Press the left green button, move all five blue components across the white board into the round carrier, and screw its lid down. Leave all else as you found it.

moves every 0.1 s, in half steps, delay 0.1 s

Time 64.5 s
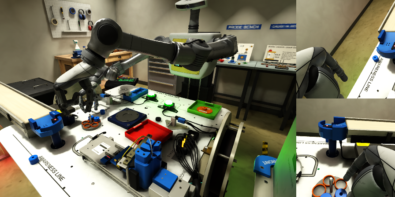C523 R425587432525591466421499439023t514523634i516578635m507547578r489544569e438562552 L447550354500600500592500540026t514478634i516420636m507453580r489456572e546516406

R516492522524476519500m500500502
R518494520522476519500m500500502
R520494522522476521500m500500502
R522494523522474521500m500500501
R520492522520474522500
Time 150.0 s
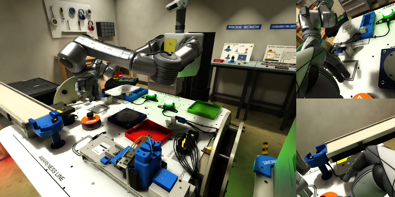C523 R416573442532562428409500460017t515527634i516574635m507547580r489543571e441551576 L433568422501600500507500400050t513482634i525416635m507416636r489457572e517527393

hold
hold
hold
hold
hold
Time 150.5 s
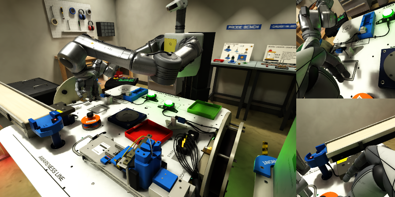C523 R416573442532562428409500460017t515527634i516574635m507547580r489543571e441551576 L433568422501600500507500400050t513482634i525416635m507416636r489457572e517527393

done
